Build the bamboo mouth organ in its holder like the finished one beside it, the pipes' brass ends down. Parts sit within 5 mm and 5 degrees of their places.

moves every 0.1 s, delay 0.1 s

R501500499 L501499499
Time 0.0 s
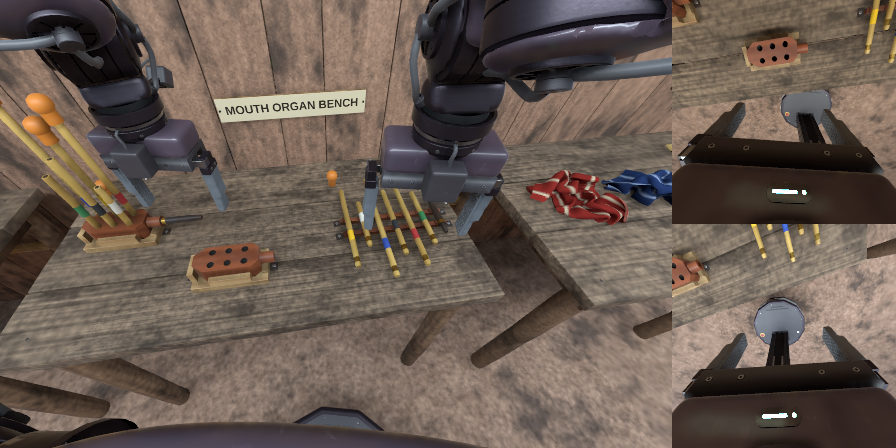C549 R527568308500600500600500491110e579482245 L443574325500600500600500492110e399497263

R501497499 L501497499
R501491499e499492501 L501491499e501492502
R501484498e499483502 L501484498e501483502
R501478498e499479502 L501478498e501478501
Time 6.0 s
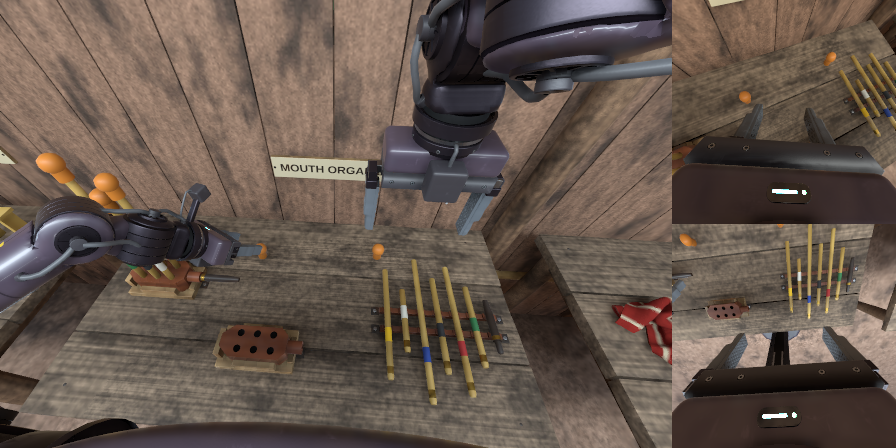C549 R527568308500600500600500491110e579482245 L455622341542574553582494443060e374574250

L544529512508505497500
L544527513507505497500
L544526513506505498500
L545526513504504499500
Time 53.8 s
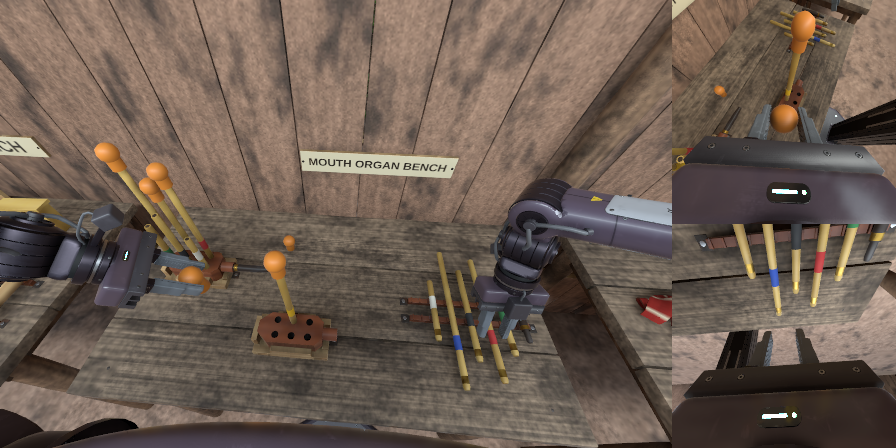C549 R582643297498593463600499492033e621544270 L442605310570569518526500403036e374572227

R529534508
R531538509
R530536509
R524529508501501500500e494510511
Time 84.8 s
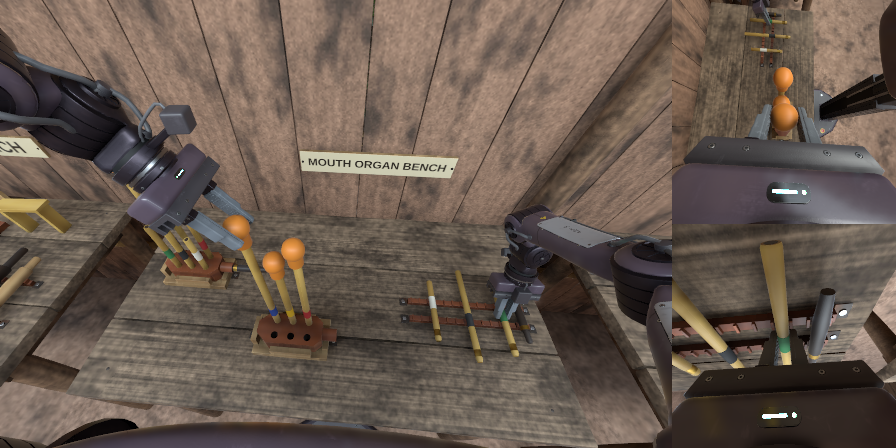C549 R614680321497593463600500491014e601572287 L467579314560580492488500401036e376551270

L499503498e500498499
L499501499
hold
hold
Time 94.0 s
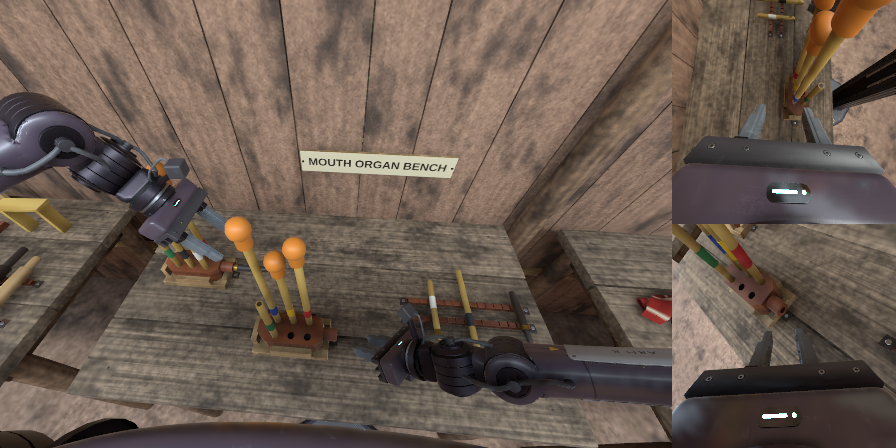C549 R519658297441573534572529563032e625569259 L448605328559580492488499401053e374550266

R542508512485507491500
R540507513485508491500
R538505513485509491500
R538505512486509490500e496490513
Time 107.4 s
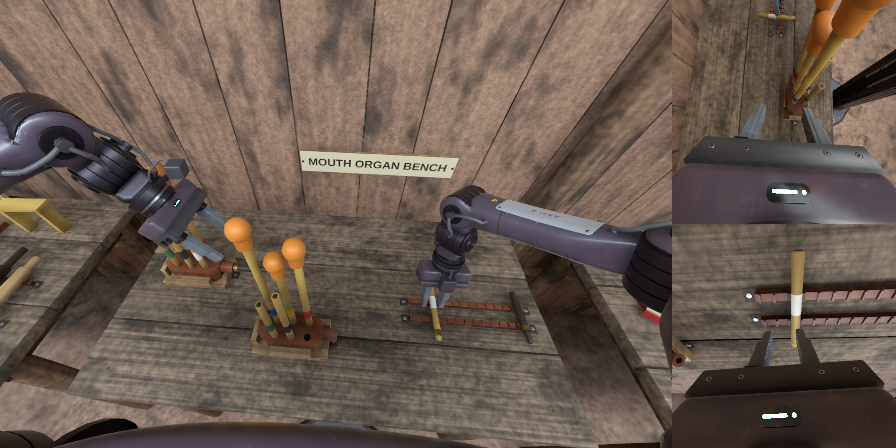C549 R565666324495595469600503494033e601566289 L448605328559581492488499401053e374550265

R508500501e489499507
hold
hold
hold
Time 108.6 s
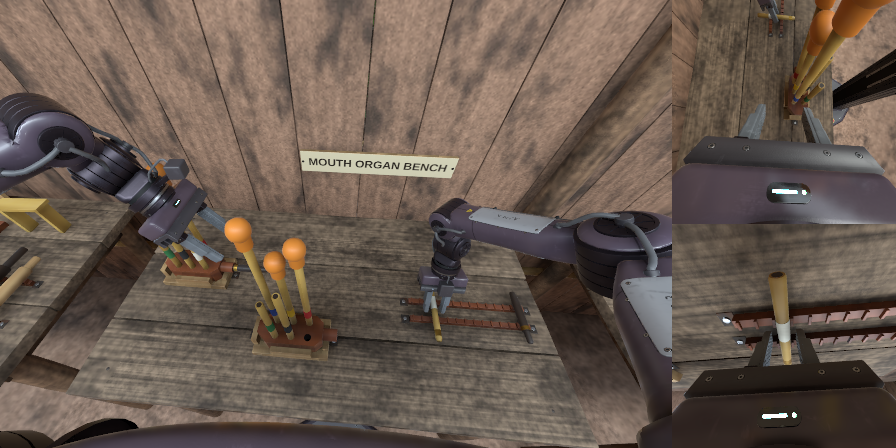C549 R569680325497593463600500491033e591569295 L448605328559580492488499401053e375550265

hold
R501500498500500500466
hold
hold
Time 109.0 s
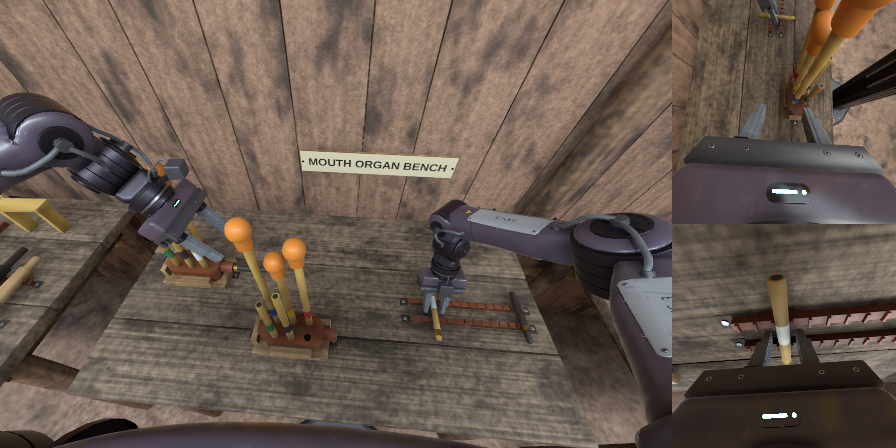C549 R569680325497593463600500491033e591569295 L448605328559580492488499401053e374550265

R500499499
hold
hold
hold
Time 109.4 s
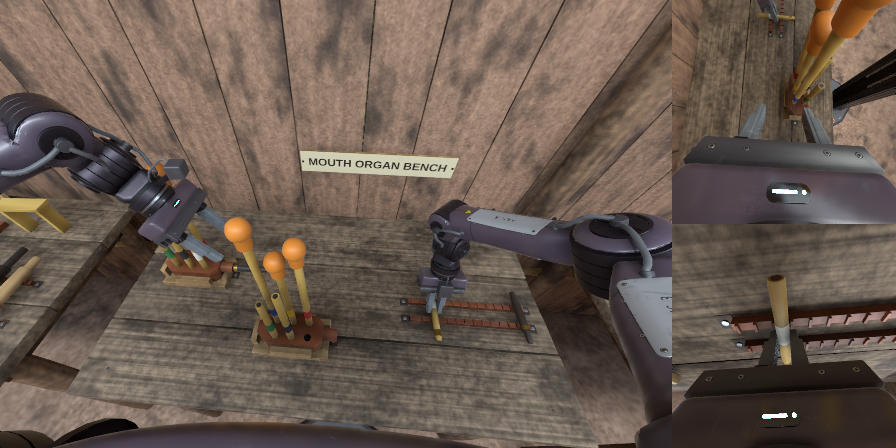C549 R569680325497593463600500491015e591570295 L448605328559580492488499401053e374550265

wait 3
R501494498
R500487498
R498480498502500501500
R494476497504499502500
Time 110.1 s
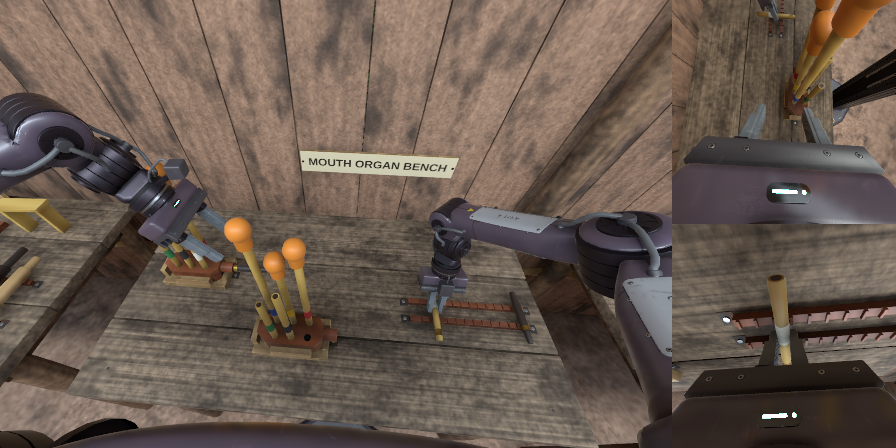C549 R569678325497593463600500491014e592568295 L448605328559580492488499401053e374550265

R486480494508496503500
R478486492512494504500
R473488492515494505500
R472489492515494506500
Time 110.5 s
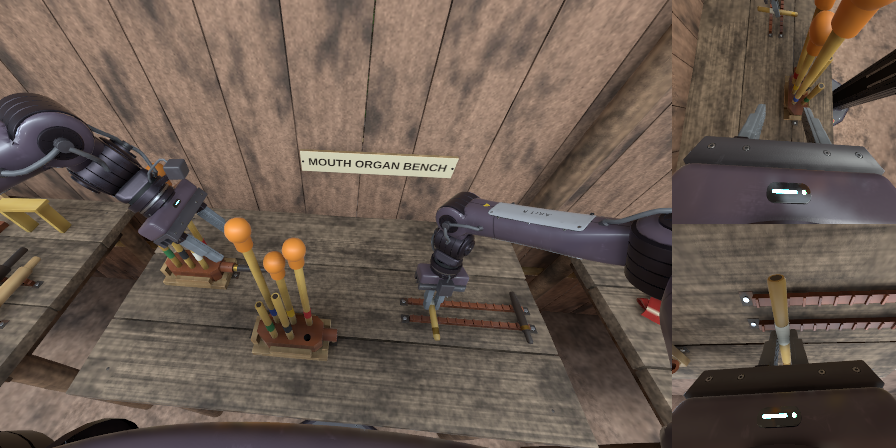C549 R563670323495596474600504497014e602562290 L448605328559580492487499401053e374550265

R471489491516493507500e517495486
R471489491516493506500e514494488
R471488491516494506500
R471488491515494506500
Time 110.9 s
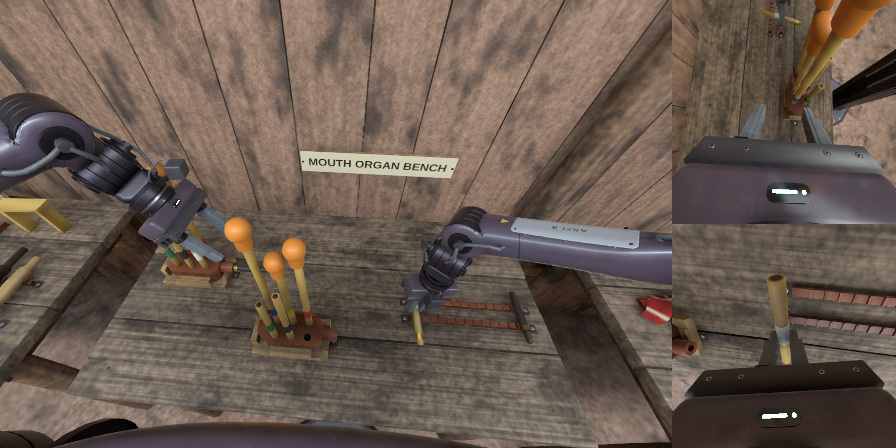C549 R550665320488599497599512509014e610560283 L448605328559580492487499401053e374550265

R471488491515493506500
R471488491516493506500
R470488491516493506500
R471488491516493506500e505504494
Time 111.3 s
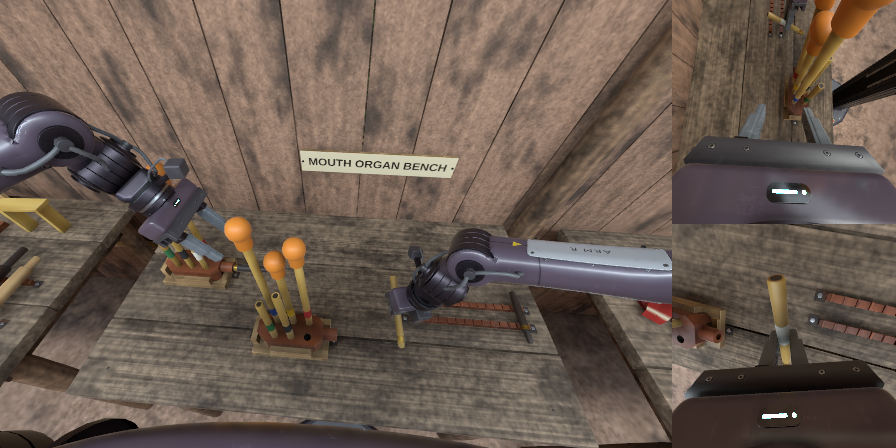C549 R536659317479596519596517523014e614560279 L448605328559580492488499401053e374550266

R471487490516493506500e502505495
R471487490516493506500e502506496
R470487490516493506500
R470486490516493506500
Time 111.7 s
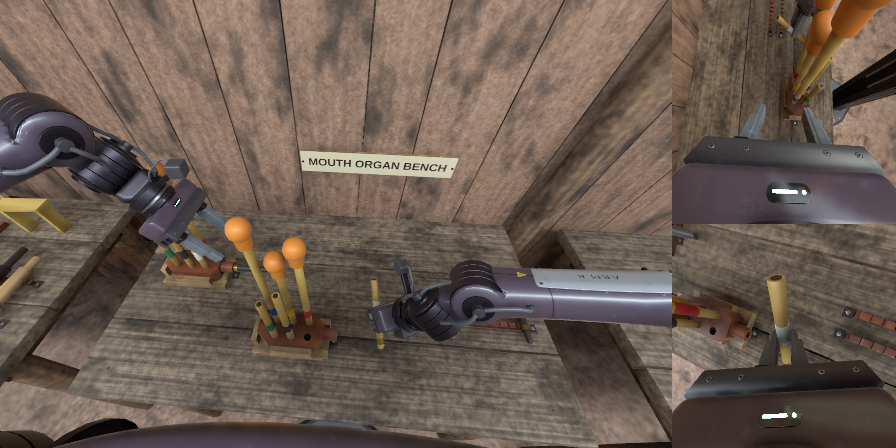C549 R523654313468587538591517537014e616563277 L448605328559580492488499401053e374550266

R470486490516493506500
R470486490516493506500
R470485490517493506500e492523501
R470485490517493507500e489531499
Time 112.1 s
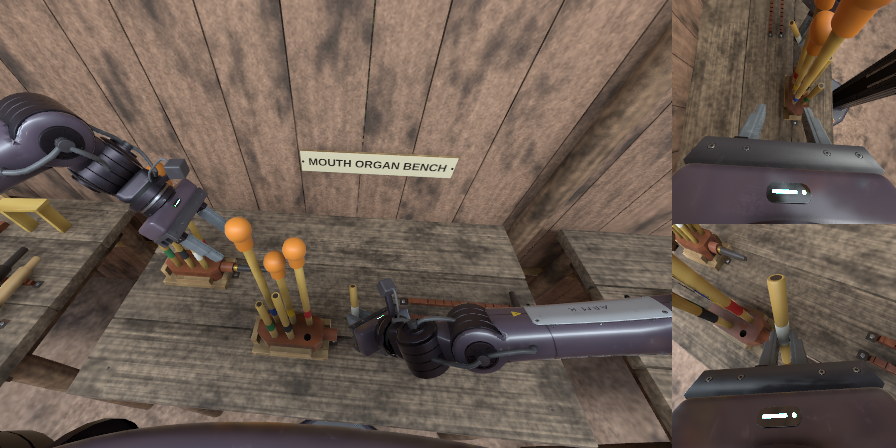C549 R510648309457573553585514550014e615569276 L448605328559580492488499401053e374550266

R471485489517494507500e486538496
R471484489517494506500e483542493
R471485489517493506500e482541490
R471486491516494506500e481535493
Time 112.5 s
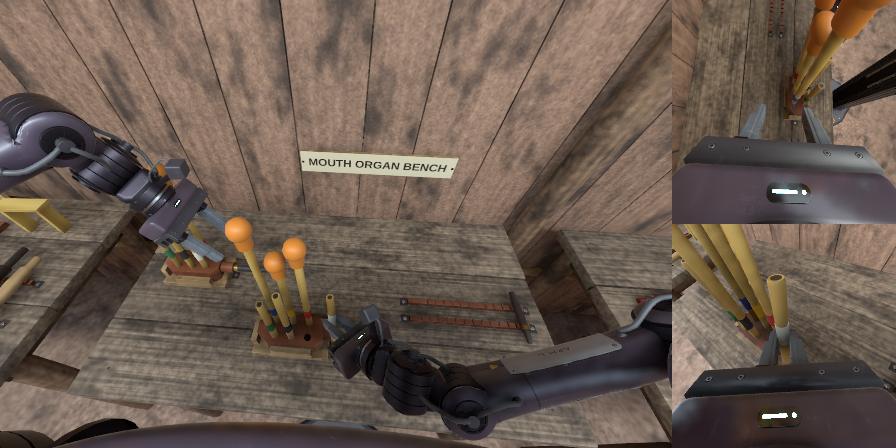C549 R496642305445554564579508561014e609585275 L448605328559580492488499401053e375550266

R475494497512495504500
R479503503508497503500
R485508506504498502500
R492509506
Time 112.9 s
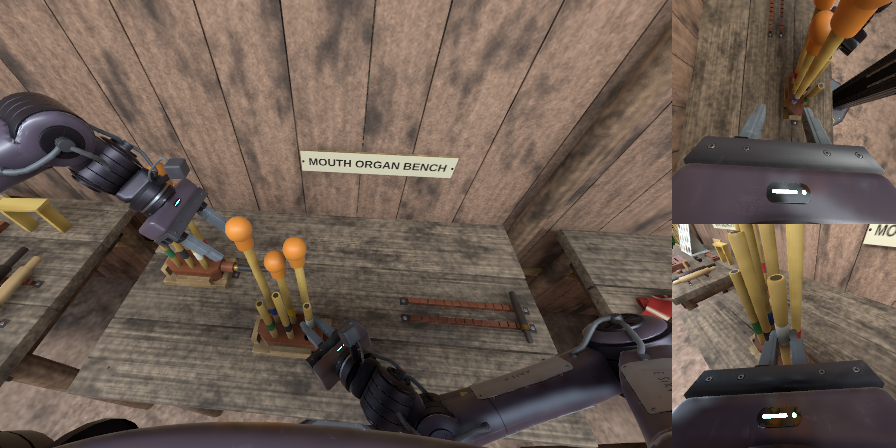C549 R485640304438538568574501567014e601596274 L448605328559580492488499401053e375550266

hold
R500501499
hold
R501500499
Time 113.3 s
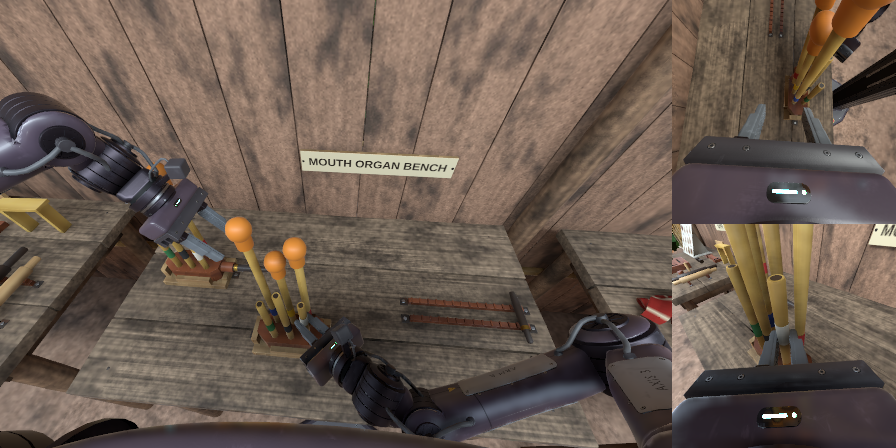C549 R483642305437537568573501568014e598597274 L449605328559581492488499401053e375550266

R501500499501500500500
R501502499
R500505498501500499500
R500508498
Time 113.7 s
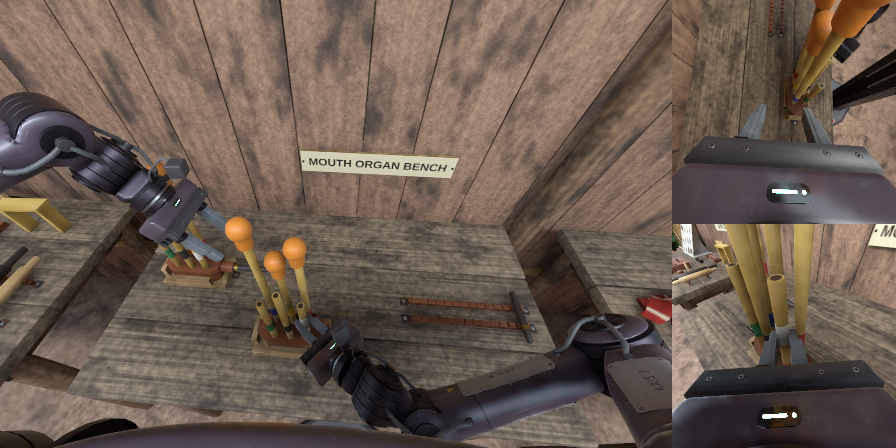C549 R483643306437537568573500568014e598598274 L448605328559580492488499401053e375550266

R501509498
R501510499
R501512499e496502501
R501514499e495502502
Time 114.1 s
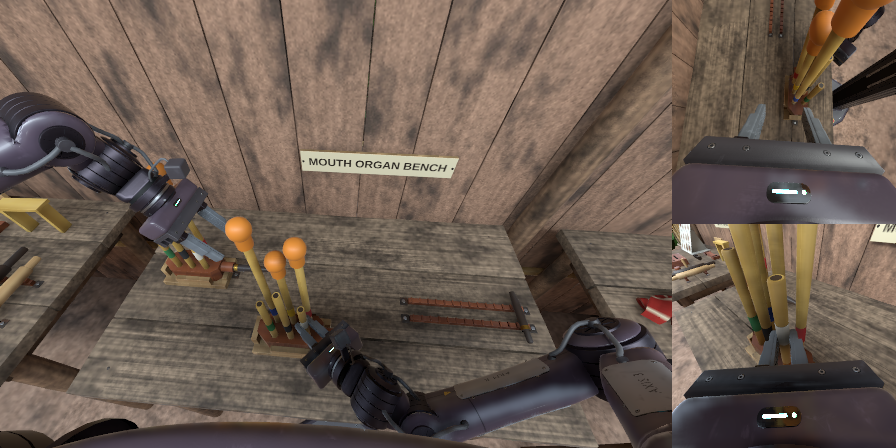C549 R483647305437537568573499568014e597600274 L448605328559580492488499401053e375550266

R501514499
R501511499
R501508499
R501505499
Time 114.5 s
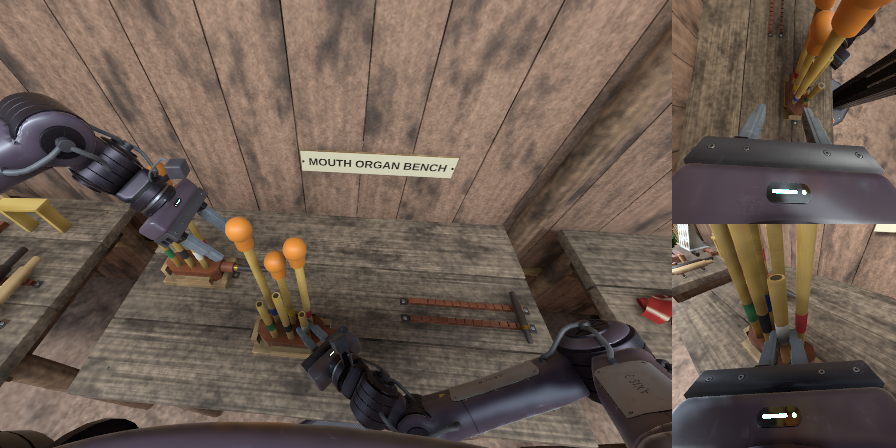C549 R483653305437537568573499568014e595601273 L448605328559580492488499401053e375550266

hold
hold
R501500499500500500510
R501500499500500500508
hold
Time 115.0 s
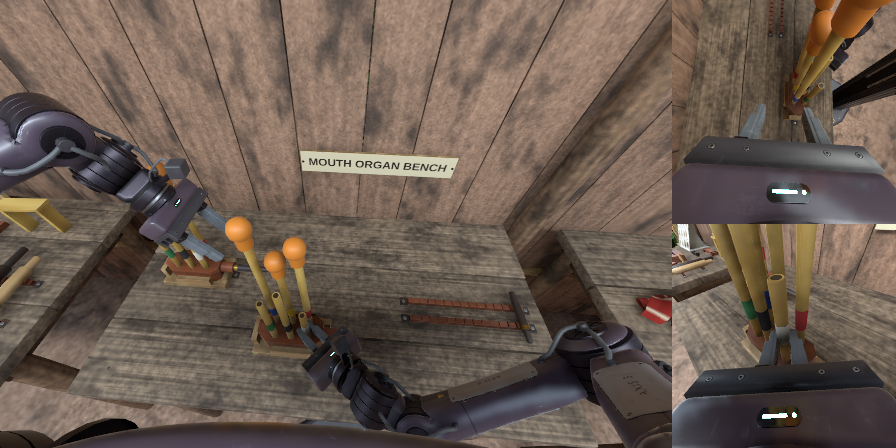C549 R483654306437537568573499568014e595602273 L448605328559580492488499401053e375550266

hold
R501500499
hold
R503499497
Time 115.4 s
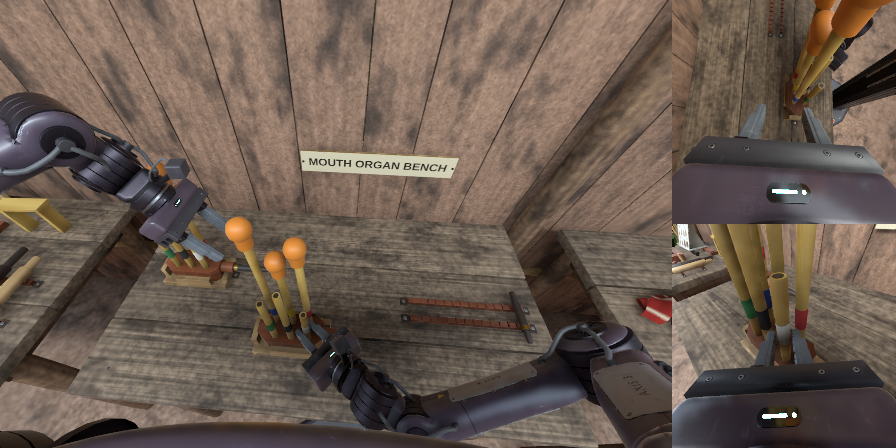C549 R483655305437537568573499568022e595602273 L449605328559580492488499401053e375550266

R506498493
R512497487
R518495481e518500481
R527496482497501499503
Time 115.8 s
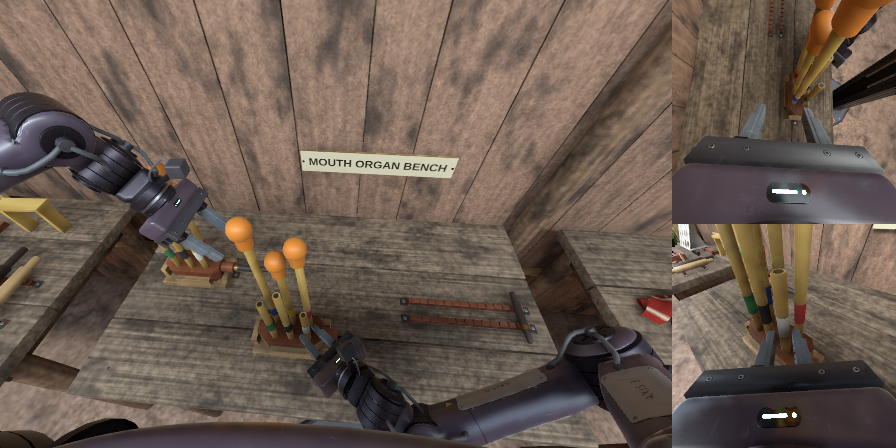C549 R486654302437537568573499568022e597601271 L449605328559580492488499401053e375550266

R536500489493503498500
R543503499489505496507
R548505506486507495500
R552506510484507495503
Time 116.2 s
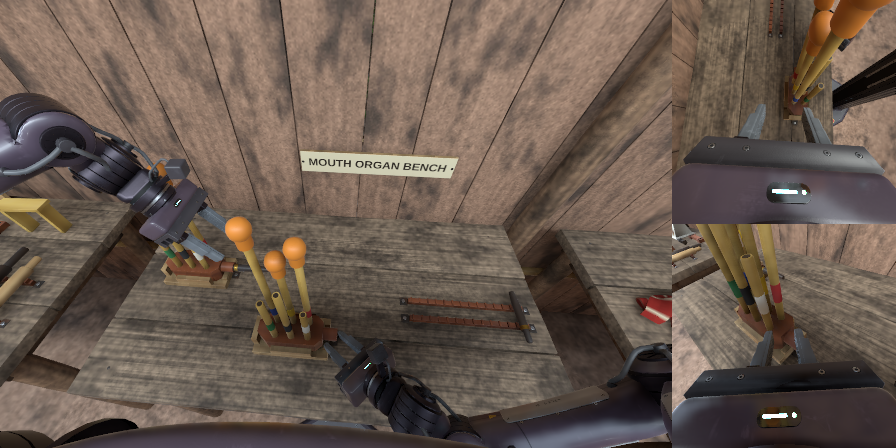C549 R502654299443549566577504563029e610595264 L448605328559580492488499401053e375550266

R553507510483507495500
R552507510483507494503
R552507509483507494500
R552506509483507494500
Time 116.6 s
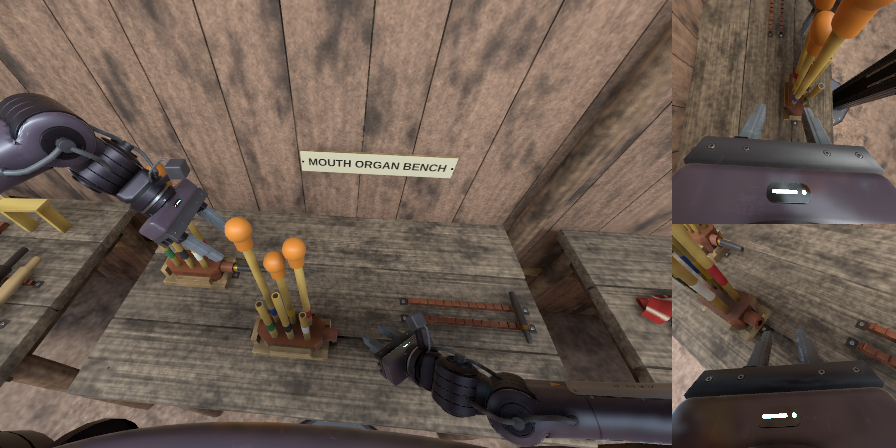C549 R525657303454568557584513552036e624577255 L448605328559580492488499401053e374550266

R552506508483507494500
R552507508483507494500
R553507508483507494500
R552506508483507494503e501487502
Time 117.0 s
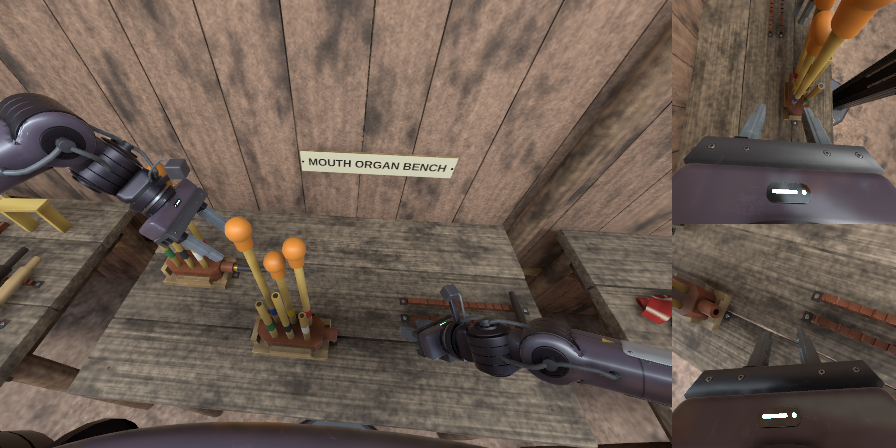C549 R548660307466584542591517539036e630564246 L448605328559580492488499401053e374550266

R552505508482508494500
R552505508482508494500
R551506507483507494500
R551505508483506494500
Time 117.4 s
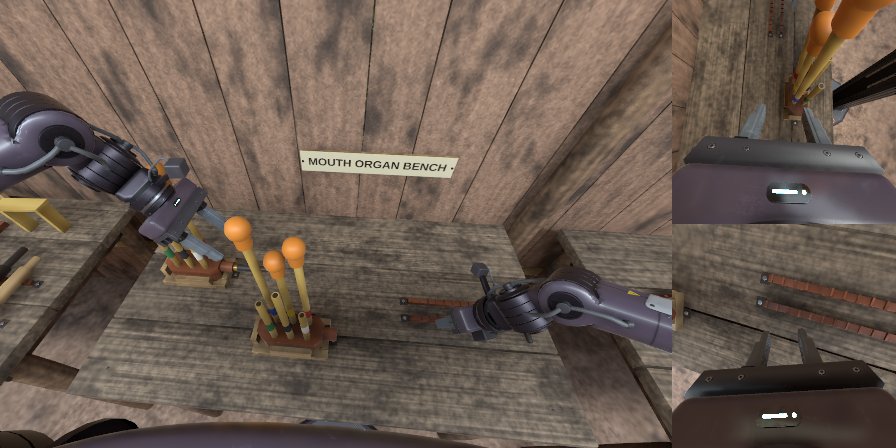C549 R571662311478595522596517523039e630559246 L448605328559581492488499401053e374550266

R551504508483507494500
R551504507483507494500e491499529
R551504508483507494500e488499534
R551504508483507494500
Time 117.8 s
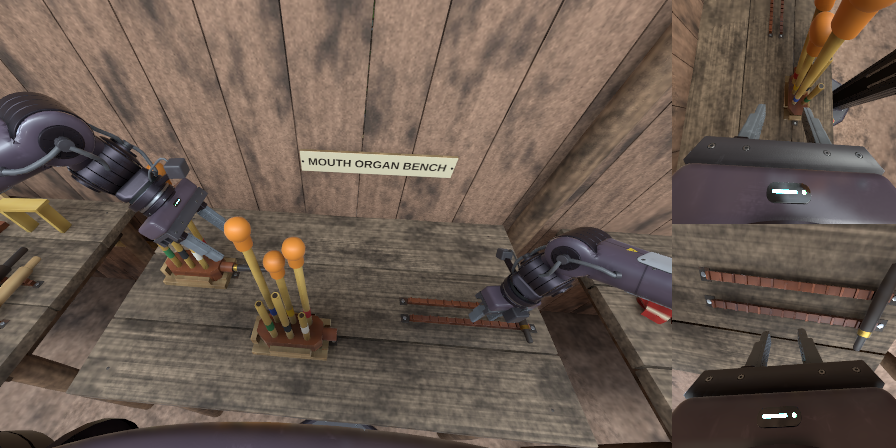C549 R594664315487599498599513509039e628559254 L448605328559581492488499401053e374550266

R550504507483507494500
R548503506484506494500
R543502505485506495500e470508544
R537502504487505495500e464507545
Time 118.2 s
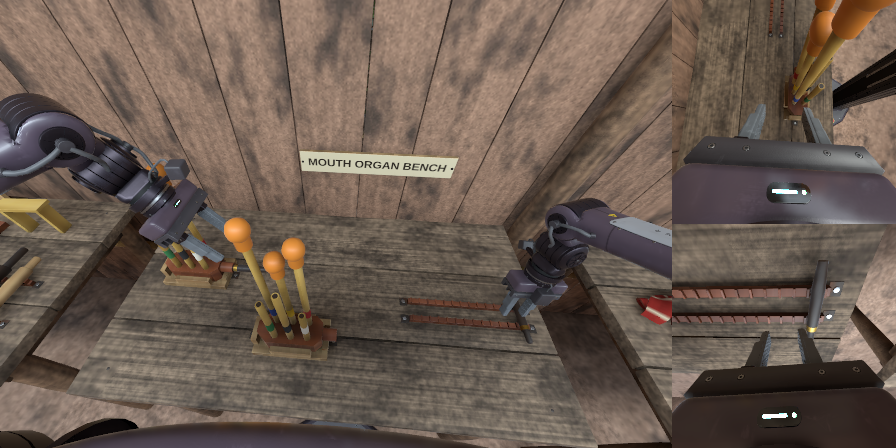C549 R616666317493596474600506495039e620561269 L448605328559581492488499401053e374550265

R528500504491503496500e465508539
R518499504495502497500e472512526
R508499500
hold
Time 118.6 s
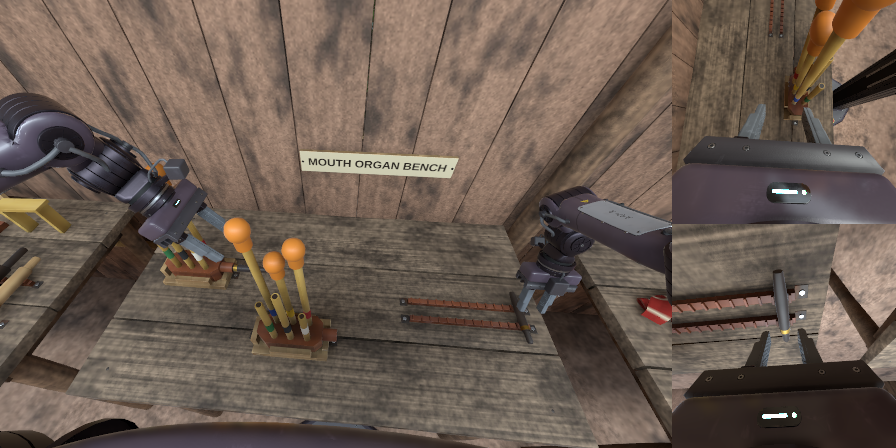C549 R626666319495593463599501490039e608564284 L448605328559581492488499401053e374550265

hold
hold
hold
R499500499
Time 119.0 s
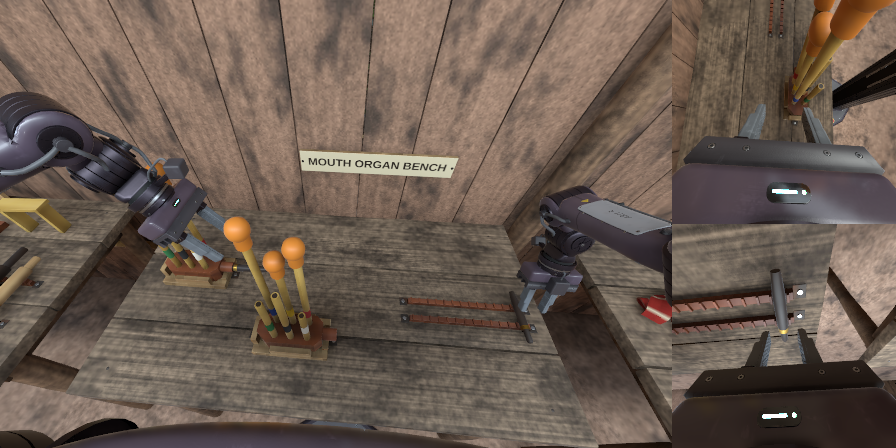C549 R626666319496593463599500490039e608564285 L448605328559581492488499401053e374550265

R498500499
R498499498
hold
hold
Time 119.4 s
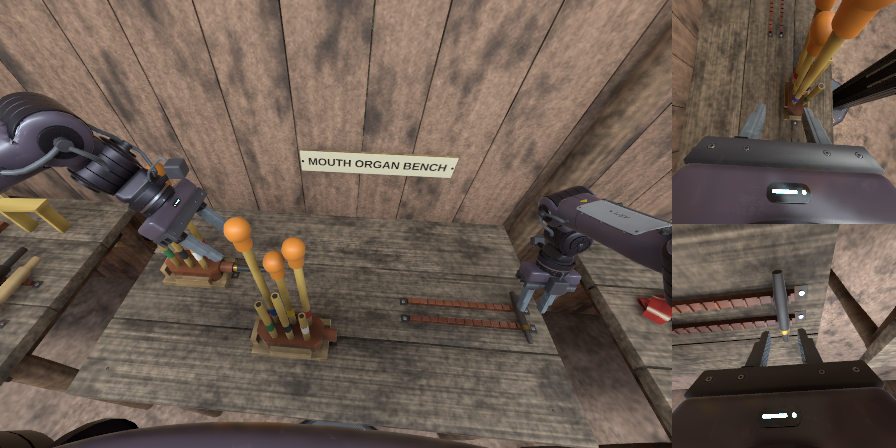C549 R626666319496593463599500490039e608564284 L448605328559581492488499401053e374550265

hold
R499508498
R498517498499499499500
R499524498
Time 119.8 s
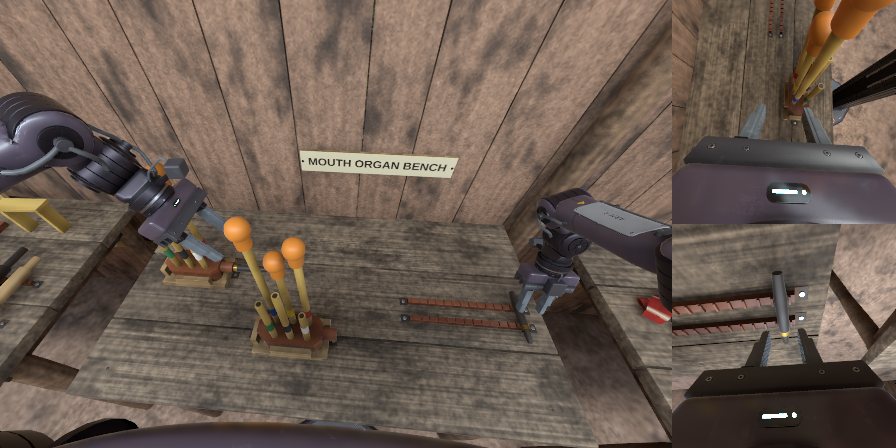C549 R626669319496593463600500490039e607565285 L448605328559581492488499401053e374550265

R499526499
R499521498
R499513498
R500505498501500500500
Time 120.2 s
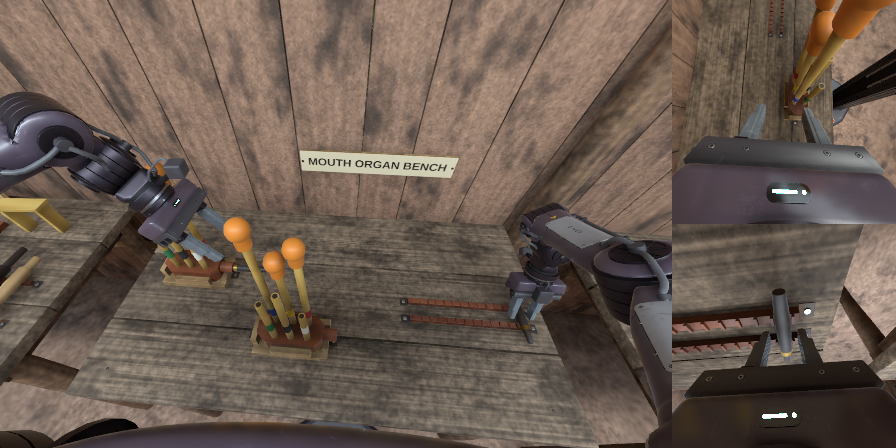C549 R626679319497592462600499491039e599575288 L448605328559581492488499401053e374550265

hold
hold
R499499497500500500461
hold
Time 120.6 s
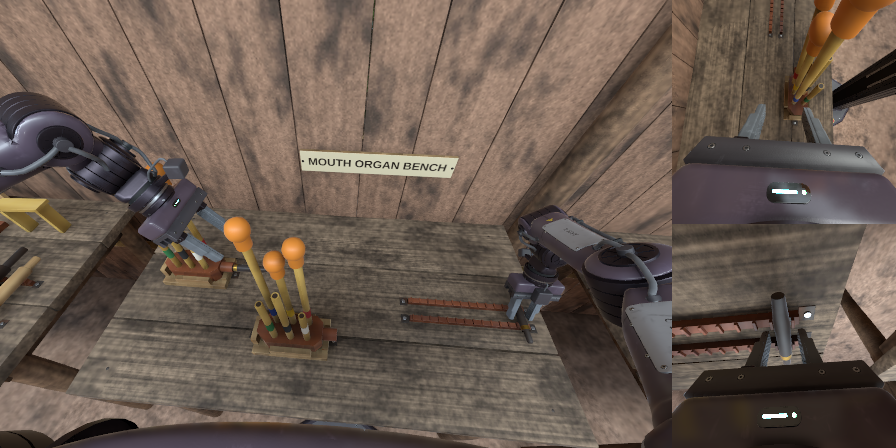C549 R626680320497593462600500491039e597577289 L448605328559581492488499401053e374550265

hold
hold
hold
hold
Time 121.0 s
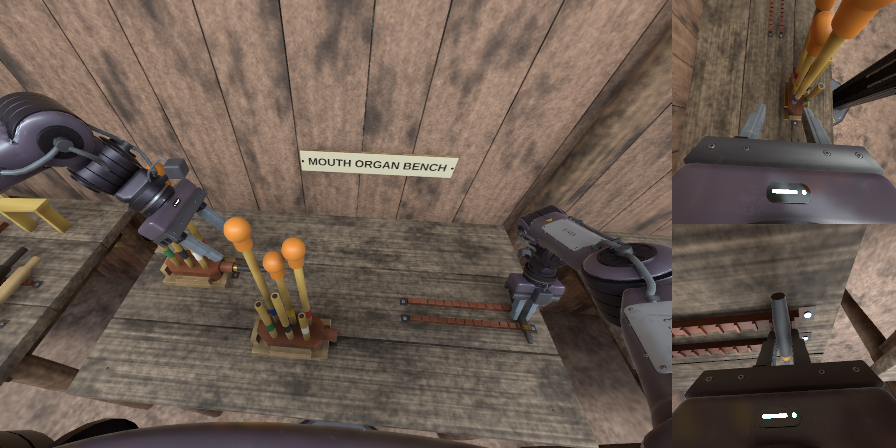C549 R626680320497593462600500491019e597577289 L448605328559581492488499401053e374550265

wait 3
R499498497
R499497496
hold
hold
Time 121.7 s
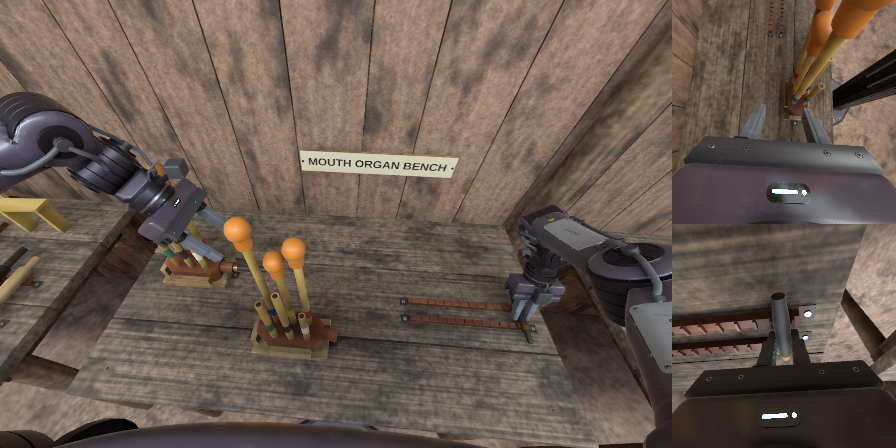C549 R626679319497593462600500491018e598576289 L448605328559581492488499401053e374550265

hold
R499493497
R498486497
R493480497501502501500
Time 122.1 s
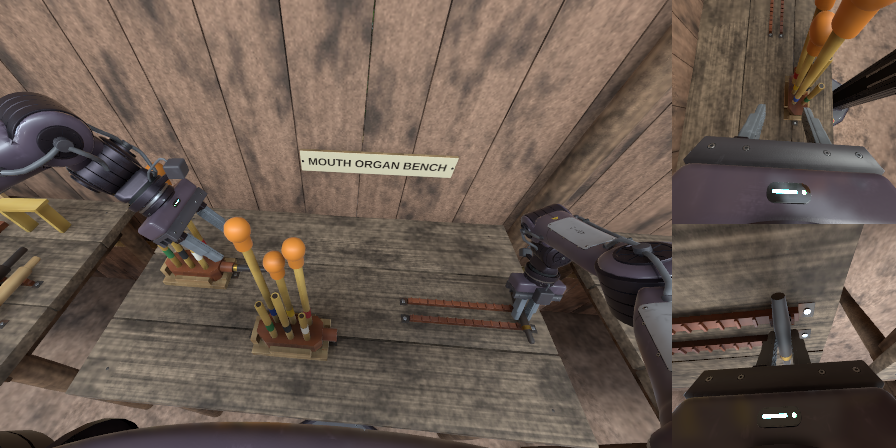C549 R626678319497593462600500491018e599575288 L448605328559581492488499401053e374550265

R484478496502505501500
R468484496504509502500e526478483
R453493496505514504500e522485481
R445498496506516505500e519493480
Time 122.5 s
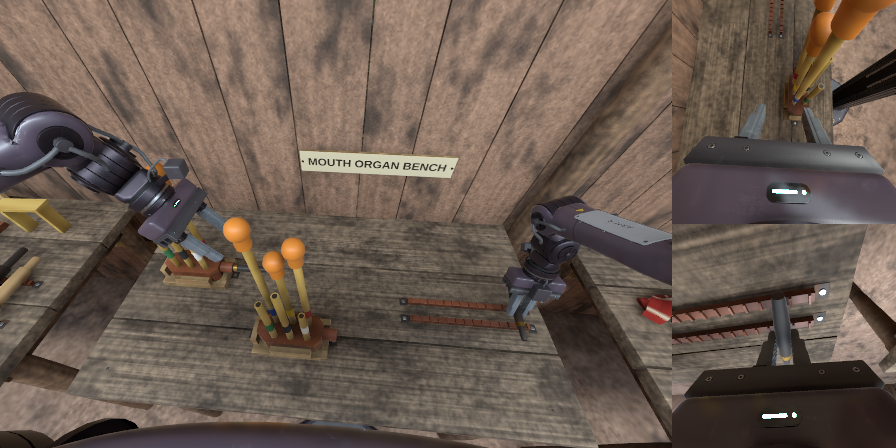C549 R616671319491594467598502481018e611565281 L448605328559581492487499401053e374550265

R443498497506517505500e517501477
R442498497507517505500e515504479
R443499497507517505500e511507482
R444498498507518505500e508509485
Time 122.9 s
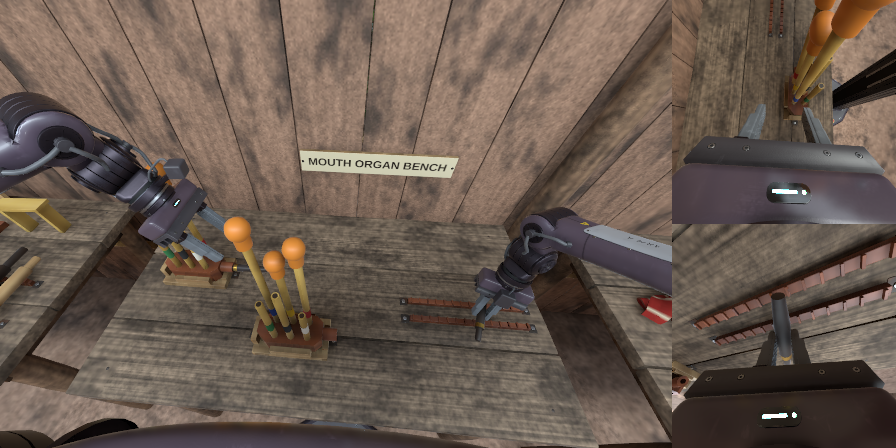C549 R591670318479596481590511457018e619564271 L448605328559581492488499401053e374550265

R447499497507518505500
R451500497507517505500
R456501498507516505500
R463502498507516506500
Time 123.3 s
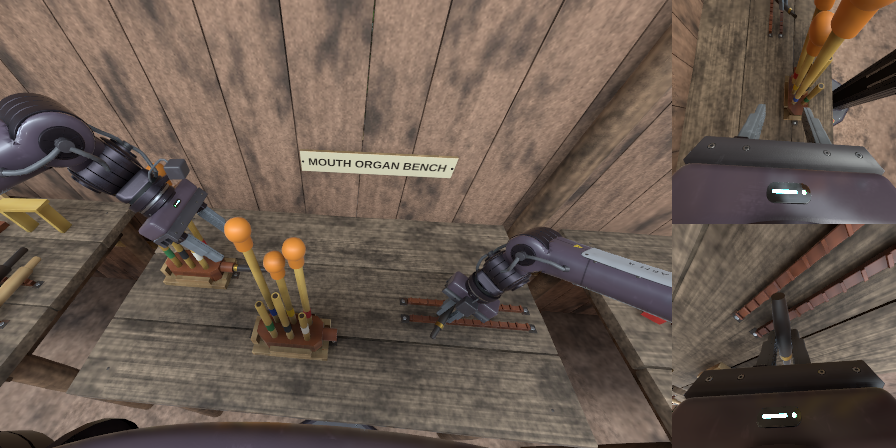C549 R569670318469595497574522437018e623567263 L448605328559581492488499401053e374550266

R469502497507517506500
R474503496508517506500
R478503496508516506500
R480503495507515506500e502515482
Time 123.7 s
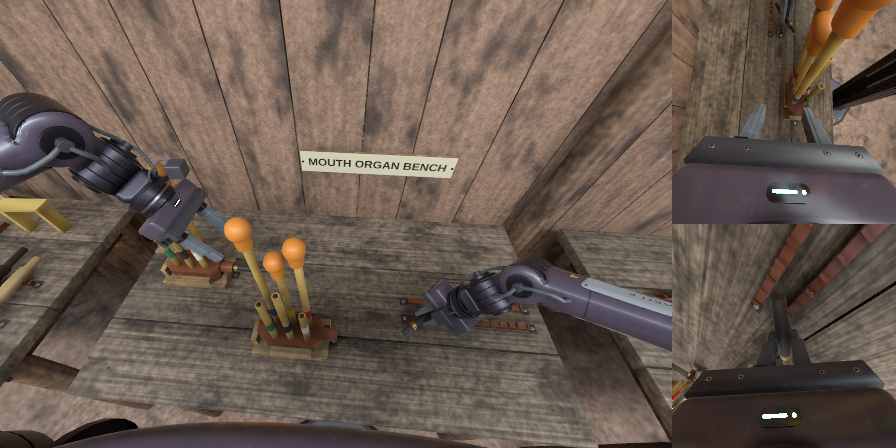C549 R555671317463591517554536424018e625571257 L448605328559581492488499401053e374550266

R480502494506514506500e500523477
R480501492506514505500e499526473
R479499491506515505500e497525473
R476498488505516506500e496522476
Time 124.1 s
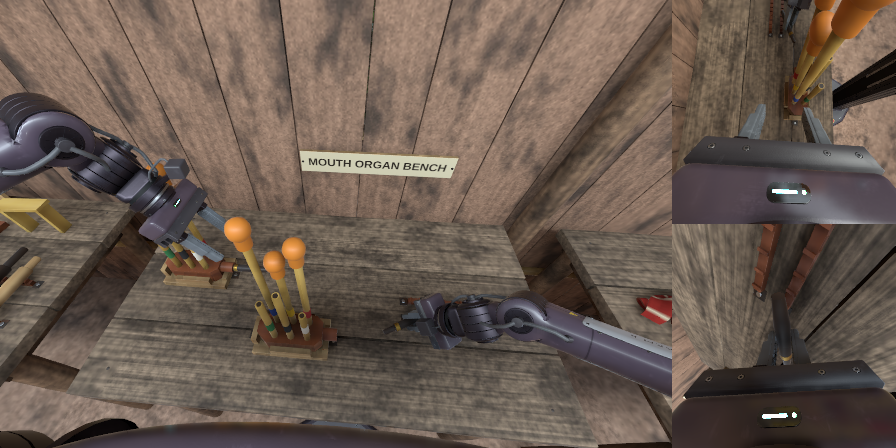C549 R546672315461586533533547418018e625579248 L448605328559581492488499401053e374550266

R473496485505516506500e495518481
R471496483505517506500e494516486
R470496483505517507500
R471498485504514506500
